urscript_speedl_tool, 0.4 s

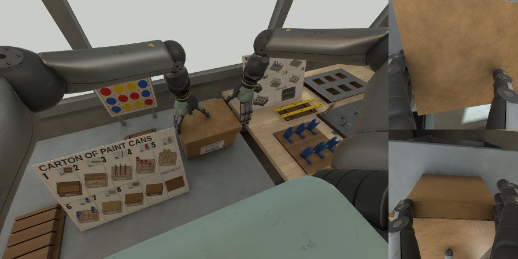R 193 506 495, -16 98 -7, 47 1 -88, 126, tips 0 -75 145, 23 74 147, 0 74 147, -23 75 147. L -9 488 422, 20 98 6, 92 -21 34, 126, tips 0 76 145, 23 -74 147, 0 -74 146, -23 -74 147. Base. Camera 660, 0 79 61, 100 0 0

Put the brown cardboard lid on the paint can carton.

speedl(in_tool([0.005, 0.000, 0.030, 0.00, 0.00, 0.00]), a=5) # right
rq_move(1) # right
set_thumb([0.000, 0.000, 0.000]) # right
set_index([0.000, 0.000, 0.000]) # right
set_middle([0.000, 0.000, 0.000]) # right
set_ring([0.000, 0.000, 0.000]) # right
speedl(in_tool([0.000, -0.005, 0.029, 0.00, 0.00, 0.00]), a=5) # left
rq_move(0) # left
set_thumb([0.000, 0.000, 0.000]) # left
set_index([0.000, 0.000, 0.000]) # left
set_middle([0.000, 0.000, 0.000]) # left
set_ring([0.000, 0.000, 0.000]) # left
set_base([0.000, 0.000, 0.000])
